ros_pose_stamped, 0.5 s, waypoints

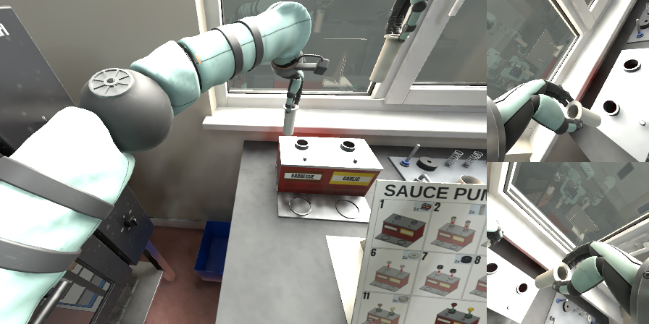R 658 -244 422, 0 0 -100, 100 -10 0, 34, tips 13 16 104, 20 63 105, 5 62 105. L 681 -66 260, -1 -1 -100, -94 34 1, 34, tips 13 -15 104, 20 -61 105, 6 -62 105. Base. Head 6 30. Camera 192 8 487, 74 9 -67, 10 -99 -2
right_pose: {position: {x: 0.6577, y: -0.2439, z: 0.4221}, orientation: {x: 0.740, y: 0.673, z: 0.001, w: 0.000}}
right_gripper: {position: 0.0338}
right_thumb: {thumb_x: 0.0130, thumb_y: 0.0158, thumb_z: 0.1041}
right_index: {index_x: 0.0201, index_y: 0.0625, index_z: 0.1053}
right_middle: {middle_x: 0.0051, middle_y: 0.0619, middle_z: 0.1052}
left_pose: {position: {x: 0.6808, y: -0.0665, z: 0.2603}, orientation: {x: 0.573, y: -0.820, z: 0.000, w: 0.005}}
left_gripper: {position: 0.0337}
left_thumb: {thumb_x: 0.0126, thumb_y: -0.0155, thumb_z: 0.1044}
left_index: {index_x: 0.0201, index_y: -0.0614, index_z: 0.1051}
left_middle: {middle_x: 0.0057, middle_y: -0.0622, middle_z: 0.1054}
base: {forward: 0.0000, left: 0.0000, turn_left: 0.000}
head: {pan: 0.104, tilt: 0.525}

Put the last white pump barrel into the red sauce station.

right_pose: {position: {x: 0.6574, y: -0.2446, z: 0.4221}, orientation: {x: 0.740, y: 0.673, z: 0.001, w: 0.000}}
right_gripper: {position: 0.0191}
right_thumb: {thumb_x: 0.0141, thumb_y: 0.0357, thumb_z: 0.0991}
right_index: {index_x: 0.0189, index_y: 0.0517, index_z: 0.1032}
right_middle: {middle_x: 0.0053, middle_y: 0.0524, middle_z: 0.1020}
left_pose: {position: {x: 0.6739, y: -0.1138, z: 0.2526}, orientation: {x: 0.507, y: -0.862, z: -0.001, w: 0.003}}
left_gripper: {position: 0.0186}
left_thumb: {thumb_x: 0.0143, thumb_y: -0.0364, thumb_z: 0.0995}
left_index: {index_x: 0.0185, index_y: -0.0498, index_z: 0.1024}
left_middle: {middle_x: 0.0056, middle_y: -0.0531, middle_z: 0.1030}
base: {forward: -0.0001, left: 0.0000, turn_left: 0.000}
